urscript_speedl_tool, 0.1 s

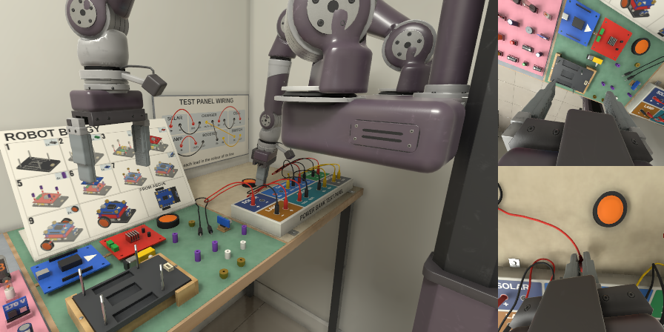R 44 311 894, -14 99 10, 44 -3 90, 11. L -221 125 437, 0 100 0, 47 0 88, 94. Base. Camera 358, 0 27 96, 100 -1 0

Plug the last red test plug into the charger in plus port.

speedl(in_tool([-0.020, -0.005, -0.004, 0.00, 0.11, 0.60]), a=5) # right
rq_move(231) # right
speedl(in_tool([0.000, 0.000, 0.000, 0.00, 0.00, 0.00]), a=5) # left
rq_move(0) # left
set_base([0.000, 0.000, 0.00])
